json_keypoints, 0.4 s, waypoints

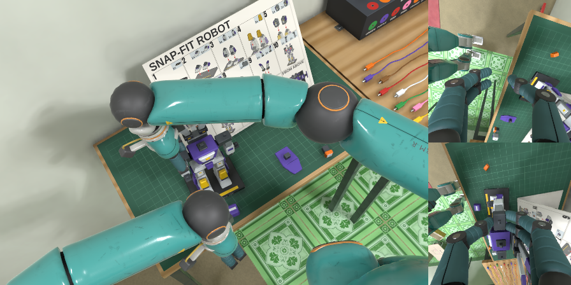R 516 90 207, 1 -14 -99, 99 -11 2, 17, tips 0 -18 145, 12 16 146, -12 17 146. L 324 114 133, 1 0 -100, 98 21 1, 27, tips 0 23 146, 12 -21 147, -12 -22 147. Base. Camera 142 136 898, 46 -16 -88, -52 -84 -12
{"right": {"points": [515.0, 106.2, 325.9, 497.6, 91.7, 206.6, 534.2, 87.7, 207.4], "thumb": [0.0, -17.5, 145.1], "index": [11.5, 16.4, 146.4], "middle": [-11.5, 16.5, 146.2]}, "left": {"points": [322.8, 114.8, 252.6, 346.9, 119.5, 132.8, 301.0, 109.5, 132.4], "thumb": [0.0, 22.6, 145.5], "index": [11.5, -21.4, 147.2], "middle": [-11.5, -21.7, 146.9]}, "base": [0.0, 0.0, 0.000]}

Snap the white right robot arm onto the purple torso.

{"right": {"points": [515.2, 106.1, 326.0, 495.8, 91.8, 206.7, 536.1, 87.5, 207.6], "thumb": [0.0, -20.4, 145.2], "index": [11.5, 18.8, 146.6], "middle": [-11.5, 19.2, 146.3]}, "left": {"points": [323.3, 114.9, 252.6, 347.4, 119.6, 132.8, 301.4, 109.5, 132.4], "index": [11.5, -21.9, 147.1], "middle": [-11.5, -21.8, 146.9]}, "base": [0.1, 0.0, 0.000]}
